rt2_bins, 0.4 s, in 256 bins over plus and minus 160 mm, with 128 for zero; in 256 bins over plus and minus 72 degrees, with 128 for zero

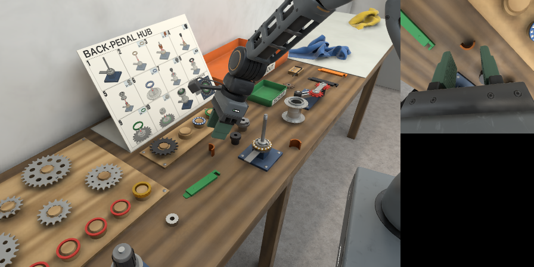R 525 -81 81, 29 25 -92, 64 -77 -1, 40. Camera 256 519 548, 38 -71 -59, -89 -46 -2

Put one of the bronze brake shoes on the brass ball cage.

0 130 128 112 126 130 128 146
